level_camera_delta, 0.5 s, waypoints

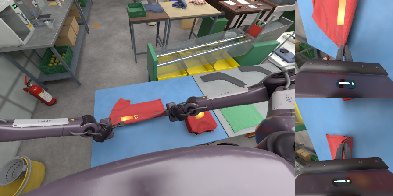R 139 692 354, -13 87 48, 23 50 -84, 5. L -235 692 252, -13 87 48, 22 50 -84, 4. Base. Camera 773, 0 83 56, 100 0 0

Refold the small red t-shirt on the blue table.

R513536453500500500502 L511535453500500500502 B500500500
